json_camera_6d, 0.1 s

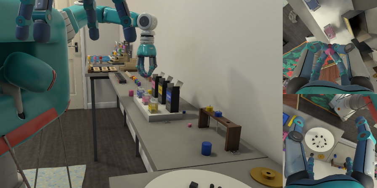R -86 -79 288, -1 97 25, 15 -25 96, 126, tips 0 -73 123, 72 0 123, 0 72 123, -72 0 123. L 22 -86 965, -2 97 24, 88 -10 46, 15, tips 0 14 123, 14 0 122, 0 -15 123, -15 0 123. Base. Camera 321, 1 -97 -25
{"right": {"position": [-0.086, -0.079, 0.288], "rotation": [-0.989, -0.050, 0.140, 0.148, -0.249, 0.957], "gripper": 0.126, "thumb": [0.000, -0.073, 0.123], "index": [0.072, 0.000, 0.123], "middle": [0.000, 0.072, 0.123], "ring": [-0.072, 0.000, 0.123]}, "left": {"position": [0.022, -0.086, 0.965], "rotation": [-0.469, -0.218, 0.856, 0.883, -0.099, 0.459], "gripper": 0.015, "thumb": [0.000, 0.014, 0.123], "index": [0.014, 0.000, 0.122], "middle": [0.000, -0.015, 0.123], "ring": [-0.015, 0.000, 0.123]}, "base": [0.000, 0.000, 0.000]}

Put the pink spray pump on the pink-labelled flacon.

{"right": {"position": [-0.086, -0.079, 0.288], "rotation": [-0.989, -0.050, 0.140, 0.148, -0.249, 0.957], "gripper": 0.126, "thumb": [0.000, -0.073, 0.123], "index": [0.072, 0.000, 0.123], "middle": [0.000, 0.072, 0.123], "ring": [-0.072, 0.000, 0.123]}, "left": {"position": [0.024, -0.066, 0.973], "rotation": [-0.469, -0.228, 0.853, 0.883, -0.106, 0.457], "gripper": 0.000, "thumb": [0.000, -0.001, 0.114], "index": [-0.008, 0.000, 0.109], "middle": [-0.001, 0.008, 0.109], "ring": [0.009, 0.000, 0.108]}, "base": [0.000, 0.000, 0.000]}
